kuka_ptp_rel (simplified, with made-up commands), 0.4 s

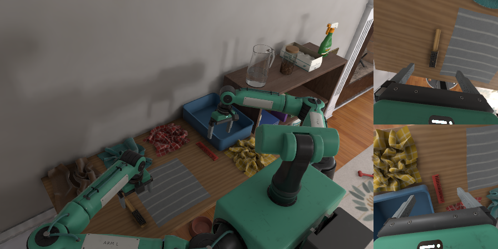R joints 80 57 -79 102 94 -89 47, 573 -297 149, -6 17 -98, 6 98 16, 110. L joints 93 51 -98 119 89 -84 67, 499 215 141, 0 -1 -100, -1 -100 1, 110. Torso joints 655. Base. Camera -157 535 1158, 57 -49 -66, -62 -78 4

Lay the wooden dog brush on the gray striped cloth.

R: PTP_REL {A1 8.23, A2 -7.92, A3 -9.11, A4 -1.02, A5 -2.55, A6 0.29, A7 5.05}
L: PTP_REL {A1 -0.08, A2 0.01, A3 -0.06, A4 0.03, A5 -0.11, A6 0.08, A7 0.04}
SET_torso({t1 1.0})
